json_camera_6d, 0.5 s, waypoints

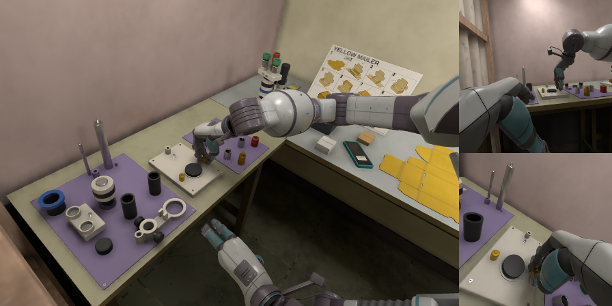R -82 14 873, -14 73 67, -72 -54 44, 6, tips 21 42 153, 34 68 155, 8 69 154. L 9 235 660, -15 10 98, 71 70 4, 119, tips 21 14 152, 30 -130 154, 6 -130 154. Base. Camera 636, 13 -75 -65
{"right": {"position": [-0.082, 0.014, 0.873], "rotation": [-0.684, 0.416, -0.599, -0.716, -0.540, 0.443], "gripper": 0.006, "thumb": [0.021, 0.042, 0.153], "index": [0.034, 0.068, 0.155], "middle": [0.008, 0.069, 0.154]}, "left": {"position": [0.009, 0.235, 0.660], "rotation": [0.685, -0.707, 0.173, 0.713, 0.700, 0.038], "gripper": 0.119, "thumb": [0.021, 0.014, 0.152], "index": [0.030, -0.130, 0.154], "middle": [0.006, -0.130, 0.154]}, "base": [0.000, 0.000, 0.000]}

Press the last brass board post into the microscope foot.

{"right": {"position": [-0.084, 0.023, 0.881], "rotation": [-0.684, 0.416, -0.599, -0.716, -0.539, 0.444], "gripper": 0.000, "thumb": [0.025, 0.060, 0.147], "index": [0.031, 0.056, 0.150], "middle": [0.008, 0.064, 0.151]}, "left": {"position": [0.009, 0.236, 0.659], "rotation": [0.686, -0.707, 0.174, 0.713, 0.700, 0.038], "gripper": 0.119, "thumb": [0.021, 0.013, 0.152], "index": [0.030, -0.130, 0.154], "middle": [0.006, -0.130, 0.154]}, "base": [0.000, 0.000, 0.000]}
